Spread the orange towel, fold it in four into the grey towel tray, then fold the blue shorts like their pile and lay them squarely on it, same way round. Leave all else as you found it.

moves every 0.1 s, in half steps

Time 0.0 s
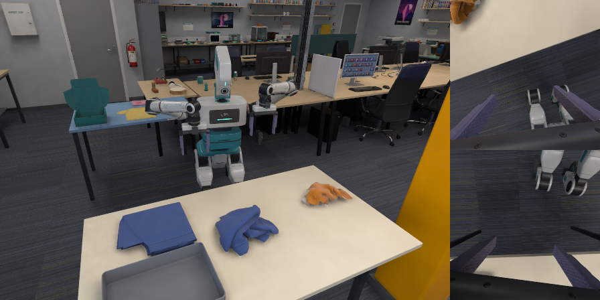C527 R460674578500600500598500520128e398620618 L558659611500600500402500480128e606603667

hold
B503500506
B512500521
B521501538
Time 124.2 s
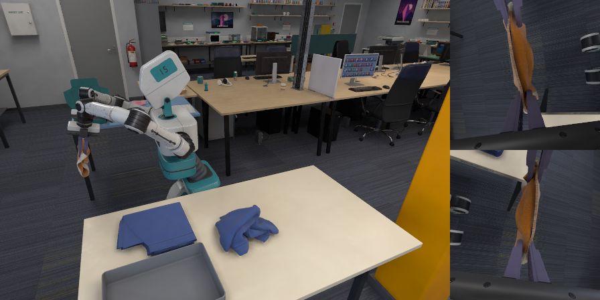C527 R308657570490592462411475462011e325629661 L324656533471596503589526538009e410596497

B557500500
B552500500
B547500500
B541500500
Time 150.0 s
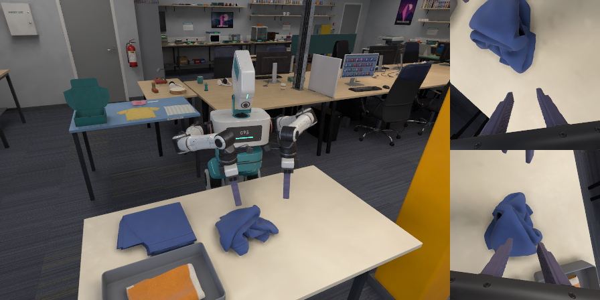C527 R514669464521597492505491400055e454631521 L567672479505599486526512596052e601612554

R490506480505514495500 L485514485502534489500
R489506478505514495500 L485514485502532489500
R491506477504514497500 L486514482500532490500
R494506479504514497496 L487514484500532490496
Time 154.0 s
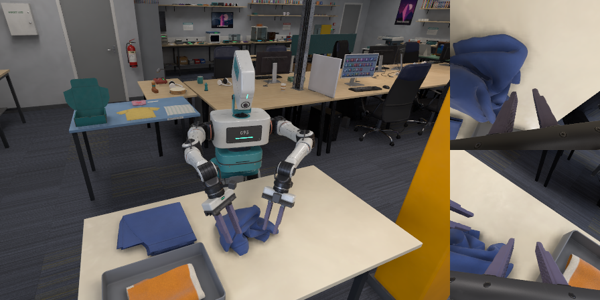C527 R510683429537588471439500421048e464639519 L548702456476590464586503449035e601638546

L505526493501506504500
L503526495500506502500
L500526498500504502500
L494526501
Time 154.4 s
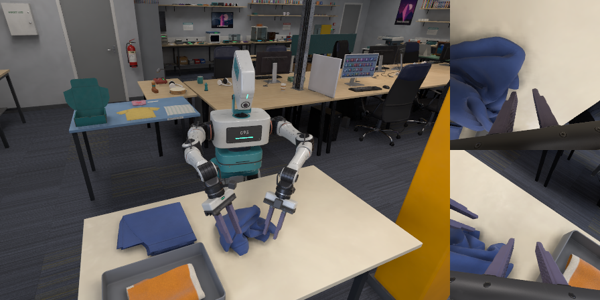C527 R510683429537588471439500421048e464639519 L549708455473590465584505446035e601642545

L493526504
L489524506
L486522509
L484516511
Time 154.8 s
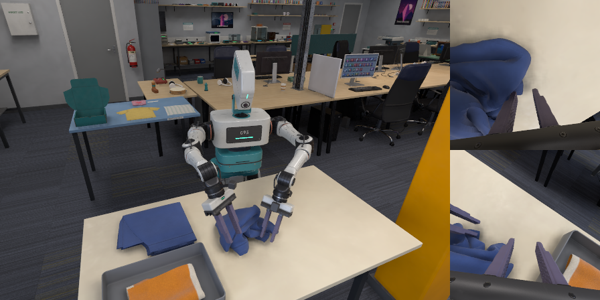C527 R510683429537588472439500421048e464639519 L546713456473590465584505446035e601645545

L484512511
L487508507
L491506506
hold
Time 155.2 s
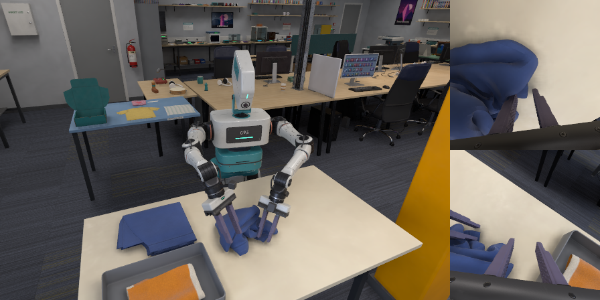C527 R510683429537588472439500421048e464639519 L543715458473590465584505446034e601645545

hold
L500500500
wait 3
L500504500
L500508500502500500500
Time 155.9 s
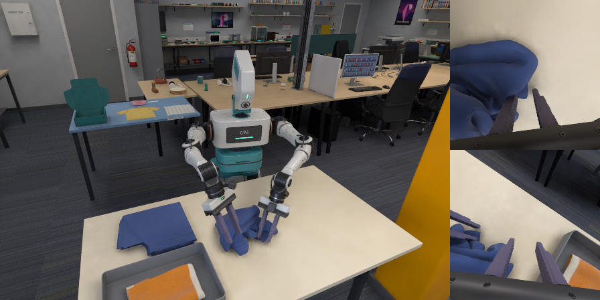C527 R510683429537588472439500421048e464639519 L543715458473590465584505446034e601645545

L500508500
L498506500
L500508500
L500508500
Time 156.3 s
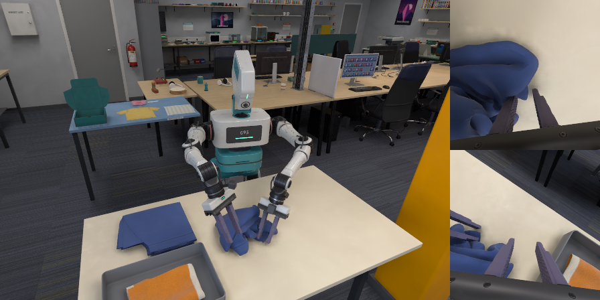C527 R510683429537588471439500421048e464639519 L543716458473590466584505446034e600646545

L500508500
L500510500
L500510500
L500500500
hold
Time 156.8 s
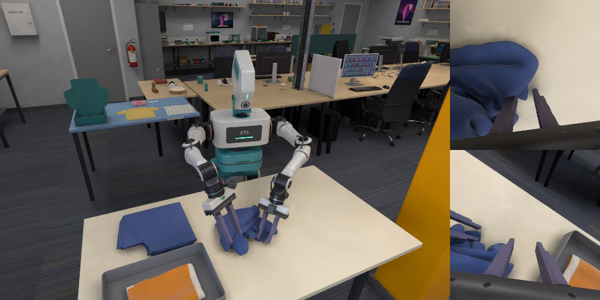C527 R510683429537588471439500421048e464639519 L543716458473590466584505446035e600646545

hold
L500502500
hold
hold
L500504500
hold
hold
L500506500500500500495
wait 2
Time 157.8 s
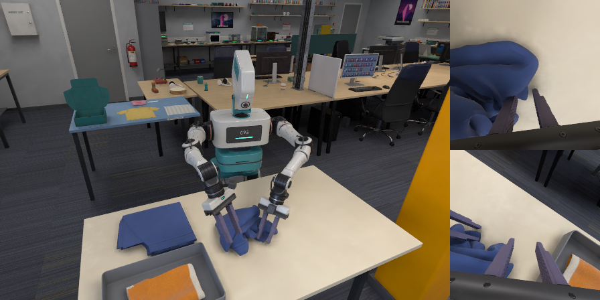C527 R510683429537588471439500421048e464639519 L543717458472590466584505446035e600646545

hold
hold
L500506500
L500506500500500500495
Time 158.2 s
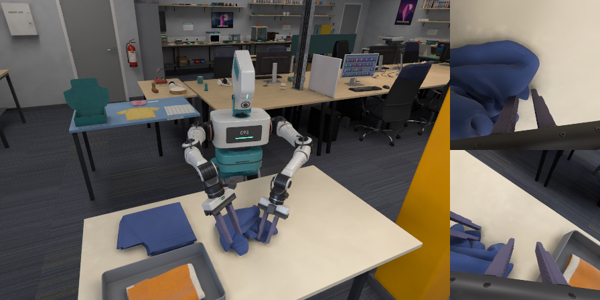C527 R510683429537588471439500421048e464639519 L543717458472590466584506446025e600646545

hold
L500506502500500498492
hold
L500506500
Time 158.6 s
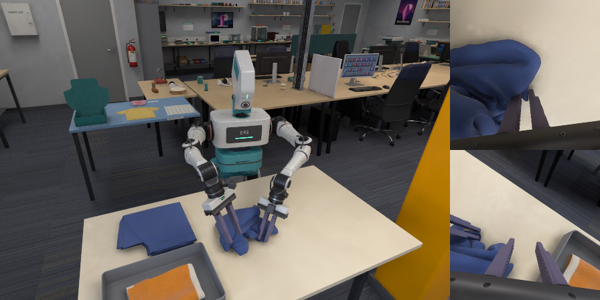C527 R510683429537588471439500421048e464639519 L543717458472590465584505446017e601646545

L500506500502500500500
L500506502502500500496
hold
L500506502
hold
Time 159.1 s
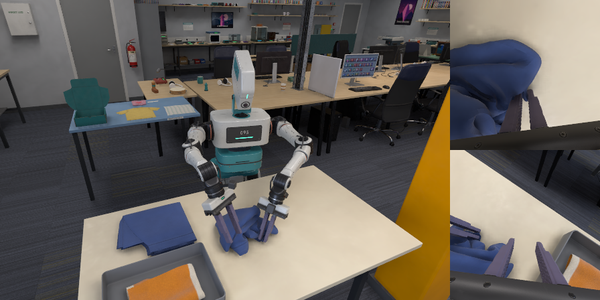C527 R510683429537588471439500421048e464639519 L543716458472590466584505446013e600646545

L500506500500500500493
L500506500500500500493
L500506502502500500504
hold
